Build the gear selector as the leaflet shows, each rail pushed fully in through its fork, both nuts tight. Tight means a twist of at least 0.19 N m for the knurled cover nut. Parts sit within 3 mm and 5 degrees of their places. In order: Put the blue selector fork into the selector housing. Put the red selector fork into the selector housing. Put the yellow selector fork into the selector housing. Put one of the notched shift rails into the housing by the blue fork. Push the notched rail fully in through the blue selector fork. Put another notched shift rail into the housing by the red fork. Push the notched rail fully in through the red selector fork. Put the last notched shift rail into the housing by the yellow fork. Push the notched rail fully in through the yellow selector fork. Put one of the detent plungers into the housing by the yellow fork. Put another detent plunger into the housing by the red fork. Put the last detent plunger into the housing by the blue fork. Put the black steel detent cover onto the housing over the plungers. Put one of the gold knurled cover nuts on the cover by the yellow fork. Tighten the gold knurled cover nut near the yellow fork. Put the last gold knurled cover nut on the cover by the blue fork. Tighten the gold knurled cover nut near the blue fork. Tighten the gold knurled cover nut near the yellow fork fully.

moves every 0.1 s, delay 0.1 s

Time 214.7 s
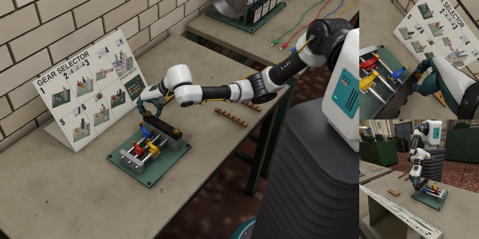C546 R474747495500600500408500539035t515525624i526578626m506570626r490540566l479539560e572721504

R503499514i497489499m500497499
R488498512i497487498m500502500
R477498505i499492498
R476499496i501500500
R484499489i501503501m500501501
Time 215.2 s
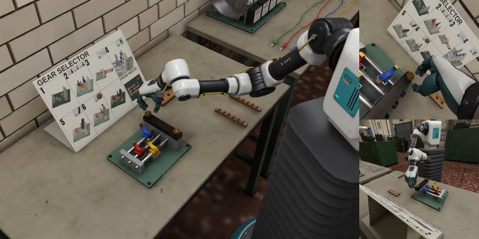C546 R468747500501600500408501540028t515524624i523566625m506569625r490540566l479539560e568719504

R492498486
R494498484
R493498483t508504500
R497498480t511508500
R505499478t512512500
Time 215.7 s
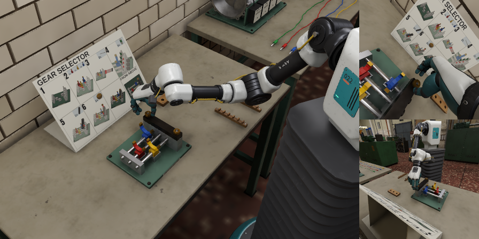C546 R465747493501600500408501540034t514520625i524569626m506569626r490540566l479539560e564720495

R516499482t505508499
R523499490t499500500
R518498502t497498500
R510498511t497497500
R508499519m499494498
